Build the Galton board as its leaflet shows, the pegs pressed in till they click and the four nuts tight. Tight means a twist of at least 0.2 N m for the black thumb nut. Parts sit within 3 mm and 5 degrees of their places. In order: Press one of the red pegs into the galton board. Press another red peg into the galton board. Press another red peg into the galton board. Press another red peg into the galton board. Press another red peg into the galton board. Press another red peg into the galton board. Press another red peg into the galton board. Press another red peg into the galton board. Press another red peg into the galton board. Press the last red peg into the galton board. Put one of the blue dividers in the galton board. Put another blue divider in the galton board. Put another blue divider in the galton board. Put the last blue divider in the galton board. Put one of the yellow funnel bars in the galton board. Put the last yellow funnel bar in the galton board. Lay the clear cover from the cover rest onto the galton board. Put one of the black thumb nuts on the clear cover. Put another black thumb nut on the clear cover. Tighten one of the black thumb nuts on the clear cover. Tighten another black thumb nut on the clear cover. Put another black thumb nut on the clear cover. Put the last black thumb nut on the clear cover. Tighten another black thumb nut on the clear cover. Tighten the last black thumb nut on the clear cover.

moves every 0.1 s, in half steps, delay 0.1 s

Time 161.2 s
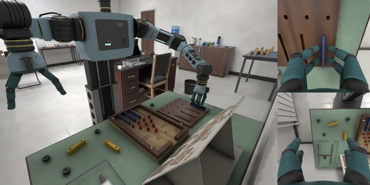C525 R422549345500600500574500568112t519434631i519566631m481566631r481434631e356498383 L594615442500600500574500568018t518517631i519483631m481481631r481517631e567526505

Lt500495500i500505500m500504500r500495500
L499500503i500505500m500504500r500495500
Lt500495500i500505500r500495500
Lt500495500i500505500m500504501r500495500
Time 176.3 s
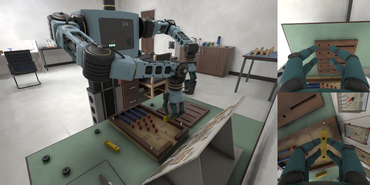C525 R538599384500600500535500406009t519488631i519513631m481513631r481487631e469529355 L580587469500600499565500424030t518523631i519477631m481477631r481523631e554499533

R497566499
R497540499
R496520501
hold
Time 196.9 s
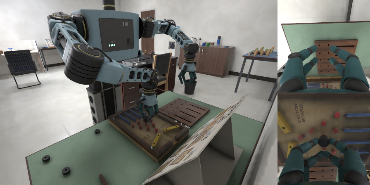C525 R511607399499600502432498574021t519482630i519519631m481505626r481495626e461526347 L580587469500600499565500424030t518523631i519477631m481477631r481523631e554499533

R497496499t500518493i500470485m500485492r500515492 Lt500503500i500498500m500498500r500503500
Rt500508498i500485495m500493497r500507497 Lt500510500i500490500m500490500r500510500
Rt500499500i500501500m500501500r500499500
Rt500498500i500503500m500502500r500497500 L495498498
R498496501t500496500i500504500m500504500r500496500 L485498484500496500500
Rt500487500i500512499m500518502r500482502 L470498467500492500500
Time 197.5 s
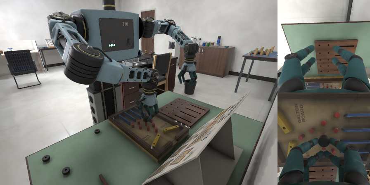C525 R511606399499600502432498574026t519480631i519522631m481507627r481492627e461526347 L580587469500600499565500424049t518532631i519468631m481468631r481532631e554499533

R498494501t500484500i500514499m500522503r500478503 L451498442500480500500
R496490500t500490500i500510499m500521503r500479503 L432498421500466500500
R492474497i500504500r500487502 L414498398500452500500
R483460490m500508501r500493501 L399498385500442500500
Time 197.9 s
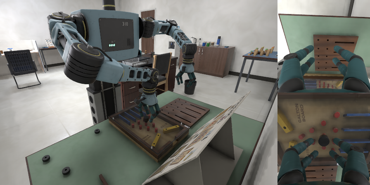C525 R511605399499600501432498574052t519466631i519534631m481528630r481472630e461525346 L573587460500600500574500432050t518533631i519467631m481467631r481533631e561502527

R459458467m500504501r500496501 L385498378499436498500
R430466444 L378498376497434499500
R401472419 L372498379498432501500e568554352
R380476404 L367498383498432501500e555556336
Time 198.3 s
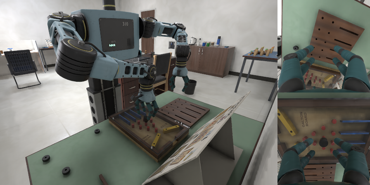C525 R505599393500600501432499574051t519466631i519534631m481533631r481467631e451521339 L556587441501600500592499461050t518533631i519467631m481467631r481533631e573510508

R369476393498500501500 L365498388498432501500e538556326
R364478390 L362498391498432501500e518558318
R363478389 L359498395498432501500
R362478391 L357498400498432501500
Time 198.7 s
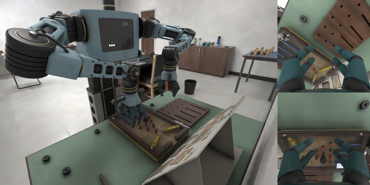C525 R485596376500600501432500574051t519466631i519534631m481533631r481467631e424513332 L535587423501600500600499497050t518533631i519467631m481467631r481533631e578519480

R362476391 L352498404498432501500
R362476391 L348498410498432501500
R364476390 L346498415498432501500
R364478390 L345496419496432501500
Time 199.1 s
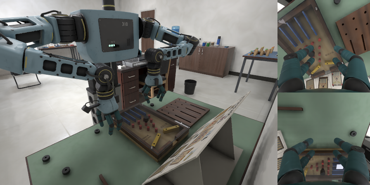C525 R464592358500600501432500574051t519466631i519534631m481533631r481467631e393507339 L512587407501600501594499533050t518533631i519467631m481467631r481533631e568530453

R365478392498500501500 L348498427496434501500
R371478396 L353498434496438501500
R383480406 L370498444497444503500
R397482420e437498579 L388498456497452503500
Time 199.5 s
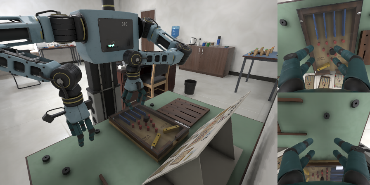C525 R443589341501600501432500574051t519466631i519534631m481533631r481467631e372504355 L488587395501600501577499564050t518533631i519467631m481467631r481533631e550537434

R419486437 L416498467497466503500
R441490455 L439500477498478501500
R466494473 L464500486
R482496488
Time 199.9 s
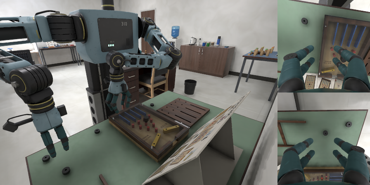C525 R431587331501600501432500574051t519466631i519534631m481533631r481467631e366505363 L475587389500600501564499577050t518533631i519467631m481467631r481533631e539538428

hold
L499500503
hold
hold
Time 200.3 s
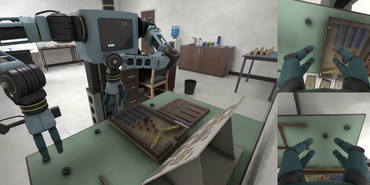C525 R429586330500600500432500574051t519466631i519534631m481533631r481467631e366505363 L473587389500600500563500578050t518533631i519467631m481467631r481533631e538538428

hold
hold
R501498504 L502500506
hold
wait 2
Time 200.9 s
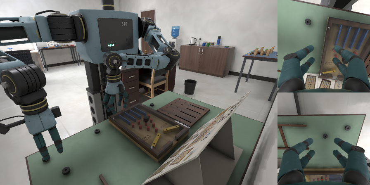C525 R430586330500600500432500574051t519466631i519534631m481533631r481467631e366505363 L473587389500600500563500578050t518533631i519467631m481467631r481533631e539538428

L501498502
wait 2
B497497500
B490487500
B480474500
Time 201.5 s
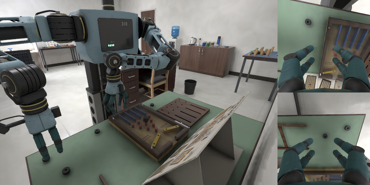C525 R428586330500600500432500574051t519466631i519534631m481533631r481467631e363505363 L472587389500600500563500578050t518533631i519467631m481467631r481533631e536538428

B473464499
B471461499
B474466499
B482476500
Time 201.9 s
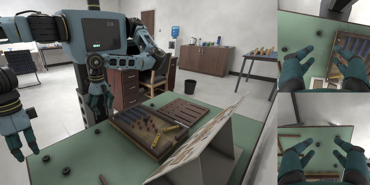C525 R406587328501600500433500574051t519466631i519534631m481533631r481467631e344505362 L450587387501600500563499578050t518533631i519467631m481467631r481533631e517538426

B492490500
hold
hold
hold
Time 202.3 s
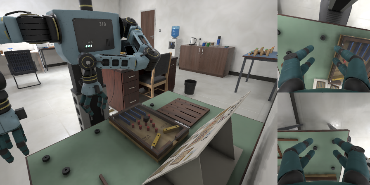C525 R406586328500600500433500574051t519466631i519534631m481533631r481467631e341505361 L450587387500600500563500578050t518533631i519467631m481467631r481533631e515538426

hold
hold
hold
hold
